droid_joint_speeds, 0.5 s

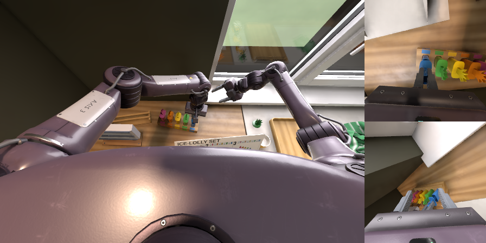R joints 34 39 -32 69 -73 -5 125, 548 -201 222, 15 61 -78, -52 -62 -59, 65. L joints 69 -8 -110 54 -65 -7 -38, 452 -73 143, -1 0 -100, 21 98 0, 7. Torso joints 920. Base. Head 0 66. Camera 117 -3 847, 40 0 -92, 0 -100 0

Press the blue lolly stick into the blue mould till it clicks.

[0.00, 0.00, 0.00, 0.00, 0.00, 0.00, 0.00, 0.41, -0.06, -0.04, -0.04, -0.11, 0.06, 0.01, -0.05, 1.00, 0.000, 0.000, 0.000, 0.000, 0.00, 0.00]
